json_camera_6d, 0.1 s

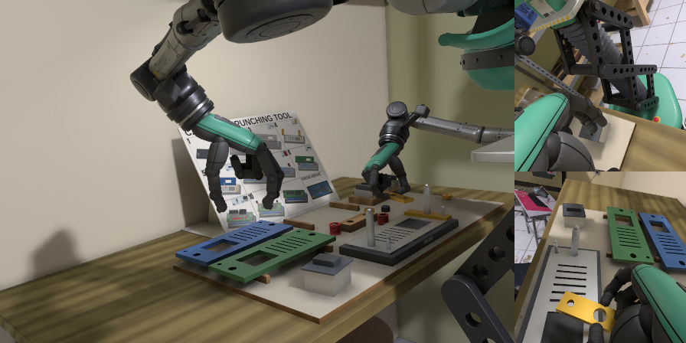R 308 63 1103, 26 94 -21, -91 17 -39, 12, tips 18 28 107, 18 65 108, 6 45 63, -10 42 56, -22 42 51. L -19 44 724, 8 98 18, -99 10 -6, 52, tips 15 -13 124, 24 -81 126, 6 -81 125, -10 -40 66, -21 -39 59. Base. Camera 1178, -9 -98 -18
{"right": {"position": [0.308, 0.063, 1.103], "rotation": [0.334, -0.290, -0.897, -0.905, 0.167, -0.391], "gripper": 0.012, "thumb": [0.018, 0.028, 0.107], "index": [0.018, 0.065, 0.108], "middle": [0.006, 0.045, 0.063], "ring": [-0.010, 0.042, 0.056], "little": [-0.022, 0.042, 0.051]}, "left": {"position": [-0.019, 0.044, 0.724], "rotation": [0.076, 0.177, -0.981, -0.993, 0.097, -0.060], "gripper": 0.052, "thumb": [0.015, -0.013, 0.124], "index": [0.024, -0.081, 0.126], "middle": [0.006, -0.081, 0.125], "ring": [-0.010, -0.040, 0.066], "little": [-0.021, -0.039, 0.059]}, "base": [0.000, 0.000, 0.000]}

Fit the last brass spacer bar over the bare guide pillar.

{"right": {"position": [0.280, 0.063, 1.056], "rotation": [0.423, -0.313, -0.851, -0.855, 0.173, -0.488], "gripper": 0.000, "thumb": [0.018, 0.036, 0.103], "index": [0.020, 0.055, 0.103], "middle": [0.006, 0.045, 0.063], "ring": [-0.011, 0.042, 0.056], "little": [-0.021, 0.041, 0.052]}, "left": {"position": [-0.019, 0.044, 0.724], "rotation": [0.077, 0.178, -0.981, -0.993, 0.097, -0.060], "gripper": 0.053, "thumb": [0.015, -0.013, 0.125], "index": [0.024, -0.081, 0.126], "middle": [0.006, -0.080, 0.125], "ring": [-0.010, -0.040, 0.066], "little": [-0.021, -0.039, 0.059]}, "base": [0.000, 0.000, 0.000]}
